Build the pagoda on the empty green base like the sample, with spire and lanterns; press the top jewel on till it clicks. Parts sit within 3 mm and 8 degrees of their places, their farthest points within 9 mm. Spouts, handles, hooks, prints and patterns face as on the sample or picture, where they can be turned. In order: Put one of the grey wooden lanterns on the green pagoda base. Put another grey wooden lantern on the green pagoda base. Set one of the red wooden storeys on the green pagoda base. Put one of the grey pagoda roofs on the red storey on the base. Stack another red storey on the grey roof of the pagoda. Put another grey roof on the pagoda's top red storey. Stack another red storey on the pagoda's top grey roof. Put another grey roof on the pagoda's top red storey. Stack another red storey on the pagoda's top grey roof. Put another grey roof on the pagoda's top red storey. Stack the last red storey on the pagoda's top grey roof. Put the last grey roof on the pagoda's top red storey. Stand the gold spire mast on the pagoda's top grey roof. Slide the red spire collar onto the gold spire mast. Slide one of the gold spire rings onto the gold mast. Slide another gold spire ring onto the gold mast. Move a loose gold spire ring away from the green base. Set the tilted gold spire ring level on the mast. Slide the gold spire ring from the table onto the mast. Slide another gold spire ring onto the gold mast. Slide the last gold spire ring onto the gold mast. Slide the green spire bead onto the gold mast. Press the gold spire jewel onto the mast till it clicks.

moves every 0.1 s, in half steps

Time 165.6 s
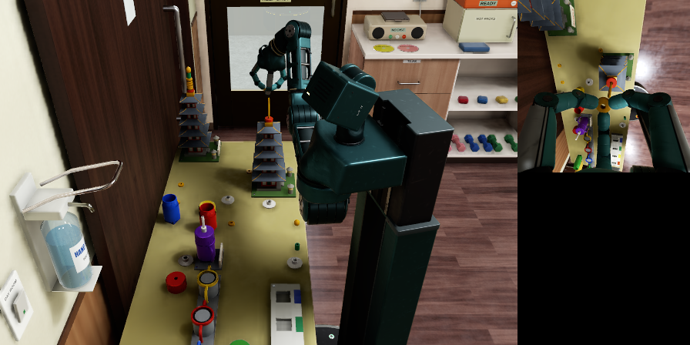C535 R505675619487599508585516449018t500482636i514508636m485508636e530672565

R507520503
hold
Rt500506496i494496495m506496496
hold
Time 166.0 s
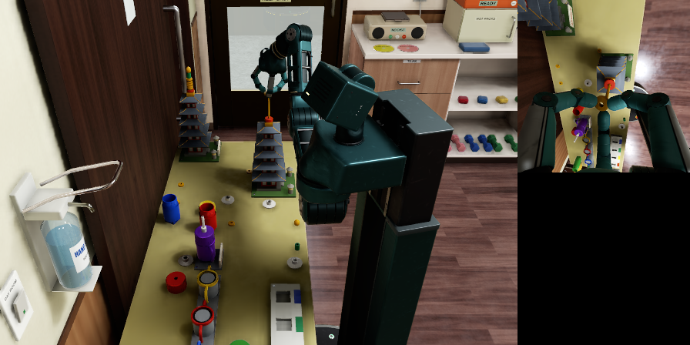C535 R505677619487599508585516450017t500480638i513507635m486508635e531675565

hold
R501500498500500504500t500507495i495496496m506496496
R503502497502500507500i495496497
R506506496502500511500i495496497m505495497
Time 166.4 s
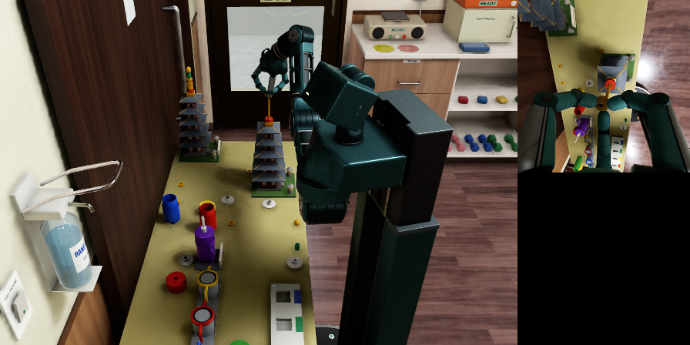C535 R505677619483598509584519450017t500480638i513507635m486508635e532676565

R506506496501500513500i496496497m505495496
R506508496502500511500t500508494i496496497m505495496
R503510497502500507500i496495497m505495496
R503514499500500504500i496495497m505495496
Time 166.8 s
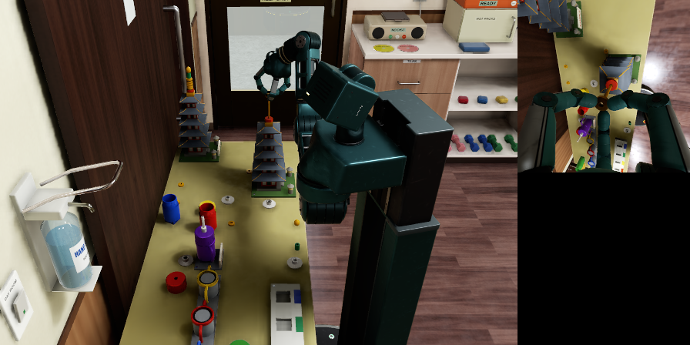C535 R506679618476597510583526450017t500480638i513507635m486508635e535681566

R501516498i496495497m505495496
R500522500i496495497m505494496
R500530500i497495497m504494496
R500542500i497495497m504494496
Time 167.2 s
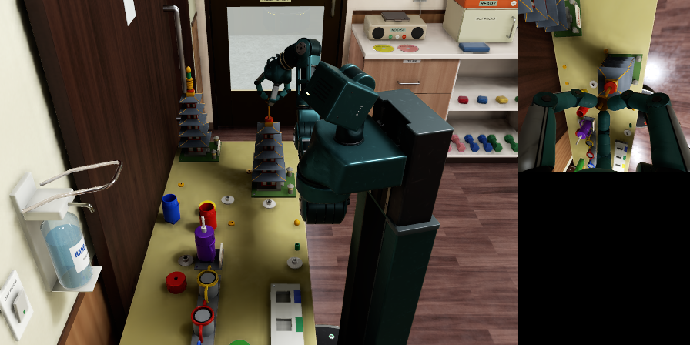C535 R506685618475596510583526450017t500480638i513507635m486508635e536687566

R500550500i497495498m504494497
R500550500i497495498m504494497
R499544497i497495498m504494497
R501538498t500508494i496494497m504494496
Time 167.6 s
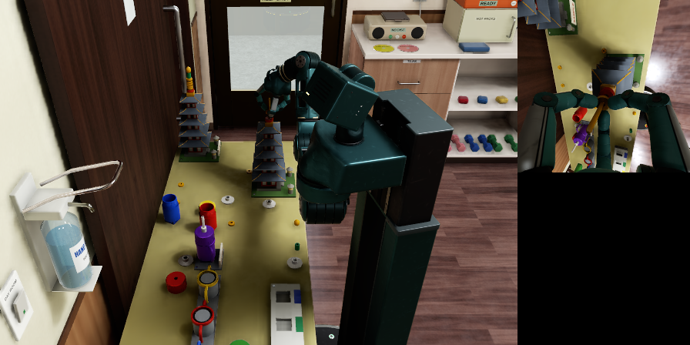C535 R506695618475596510583526450017t500481637i513508636m486508636e536696565

R500532500i496494496m504494496
R500524500i496494496m504494496
R500516500i496494496m504494496
Ri496494497m504494497
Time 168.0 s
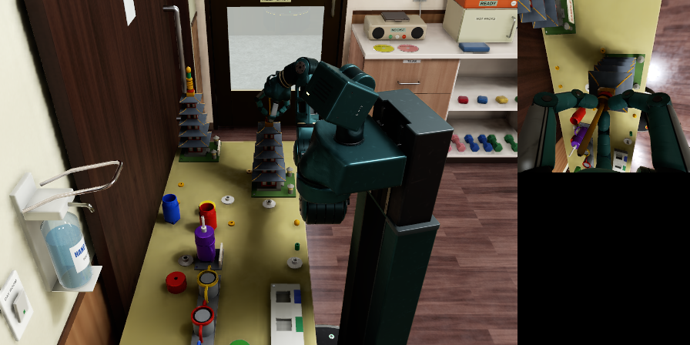C535 R506699618475596510583526450017t500482637i514508635m486508635e536701564

Rt500507495i496494497m504494497
R500506500i496494497m504494497
Rt500507495i496494497m504494497
Ri496494497m504494497
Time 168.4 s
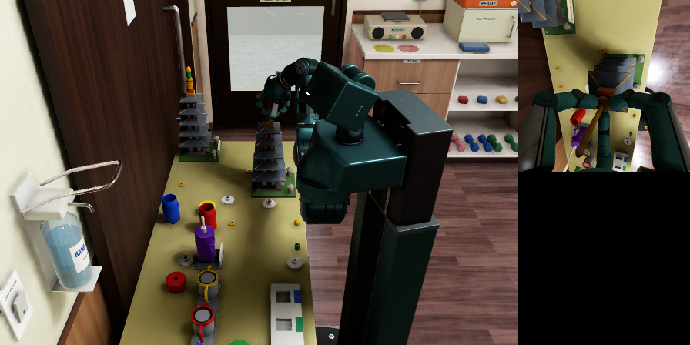C535 R506699618475596510583527450017t500482636i514508636m486508635e536701564

Rt500506496i495494496m504494497
Ri495493496m504494497
Ri495493496m504494497
Ri495493496m504494497
Ri495493496m504494497
Ri496493496m504494497
Ri496493496m504494497
Ri496493496m504494497
Ri496493496m504493497
Ri496493496m504493497
Ri496493496m504493497
Ri496493496m504493497
Ri496493496m504493497
Rt500505497i497495497m503495497
R500502500t500502499i499498499m501498499
R500500500t500499500i501500500m499500500
Rt500498500i501501500
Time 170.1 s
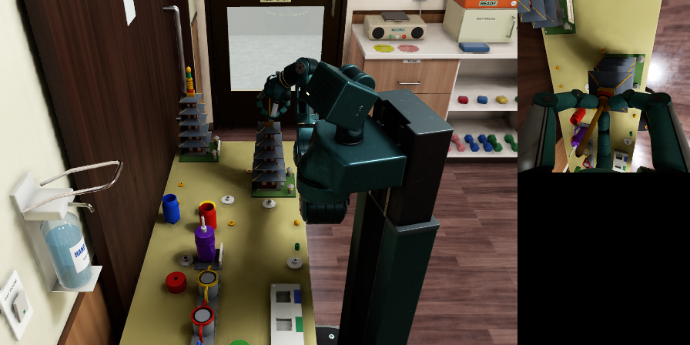C535 R506699618475596510583526450018t500482636i514508636m486508636e536701564

R500496500t500497500i502501500m498501500
R500484500t500497500i503502500m497502500
R500466500t500495500i506503500m494503500
R501446498
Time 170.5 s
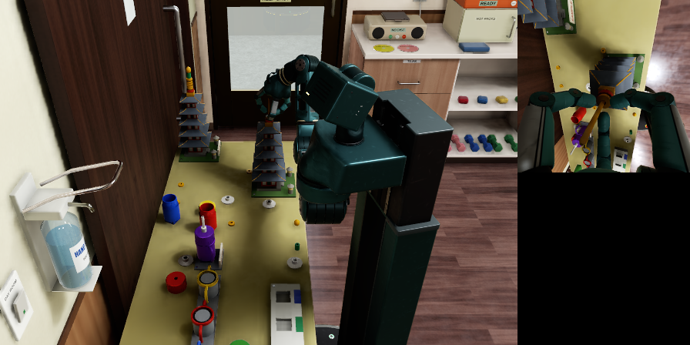C535 R506696618475596510583526450025t500478636i517510636m483510636e536698564

R501430498m496502501
R498422499i502501501
R494426500
R474436494501496498500
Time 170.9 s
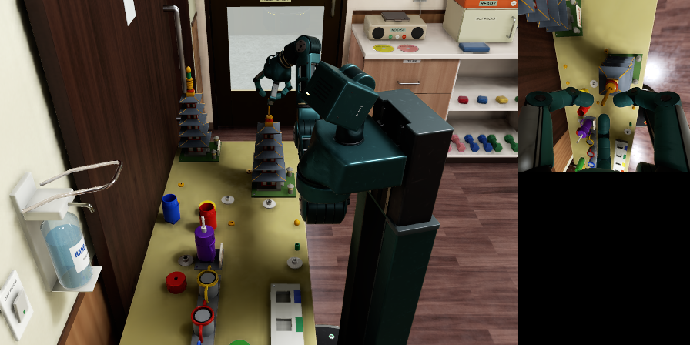C535 R506680618475596510583526450032t500475636i521512636m479512636e535683566

R453450488500492496500
R432478482500488496500
R417506476500484496500
R413538477500482496500
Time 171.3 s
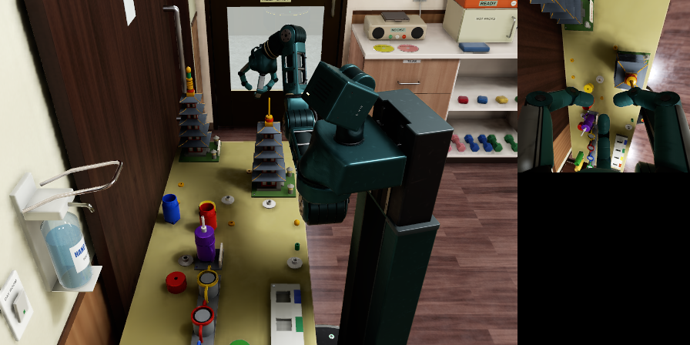C535 R492675614478597507587523457033t500475636i521512637m479512636e526676565

R413560477500480496500
R419572477501480498500
R423578477501482498500
R428584476499484497500
